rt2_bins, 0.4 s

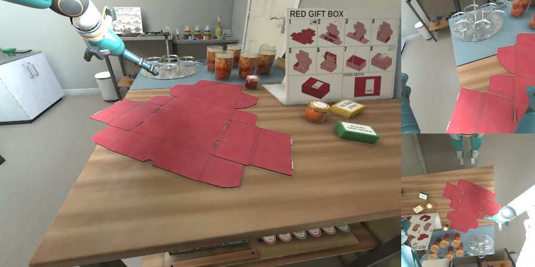R 440 -17 509, 1 1 -100, 0 100 1, 126, tips 0 -102 126, 12 101 130, -12 101 130. L 729 194 123, 73 0 -69, -21 -95 -21, 126, tips 0 102 126, 12 -102 129, -12 -102 129. Base. Head -4 37. Camera 195 -6 255, 80 -6 -60, -7 -100 0

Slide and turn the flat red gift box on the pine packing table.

0 153 99 64 157 117 85 0 128 142 139 128 113 138 128 113 138 137 130 89 128 128 129 0 128 114 139 128 141 137 128 141 137 128 128 128 128 128
